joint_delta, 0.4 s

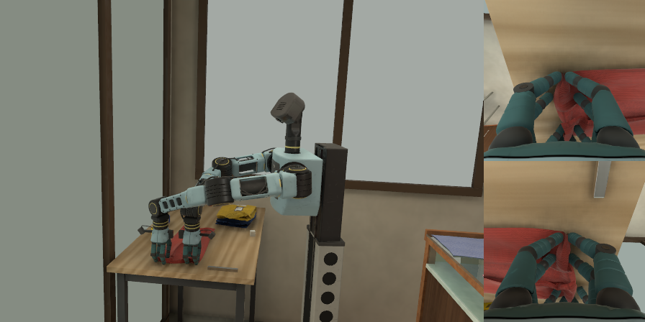R joints 84 -10 -111 62 94 -75 -8, 442 83 816, -2 -10 -99, 16 98 -10, 4, tips 19 -9 132, 19 12 132, -19 11 131, -19 -21 131. L joints 85 12 -112 56 -76 66 -57, 566 70 817, -1 -9 -100, -16 -98 9, 2, tips 18 8 132, 19 -11 131, -19 -26 130, -19 23 131. Torso joints 688. Base. Camera 345 1494 1450, -6 -99 -16, -100 5 4

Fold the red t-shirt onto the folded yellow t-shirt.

R499498496496499493499496t500502499i500498499m500493500r500499500 L493502505499504490495498t500492498i500509497m500505499r500494499
